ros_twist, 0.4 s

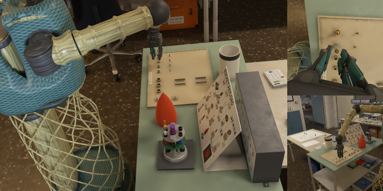R 591 287 73, 0 -1 -100, 91 -41 0, 28. Base. Camera 419 -1478 1349, 2 74 -67, 98 -14 -13

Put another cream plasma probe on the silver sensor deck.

twist: {linear: {x: 0.002, y: 0.000, z: -0.068}, angular: {x: 0.00, y: 0.00, z: 0.00}}
gripper: {position: 0.028}
cmd_vel: {linear: {x: 0.000, y: 0.000}, angular: {z: 0.000}}
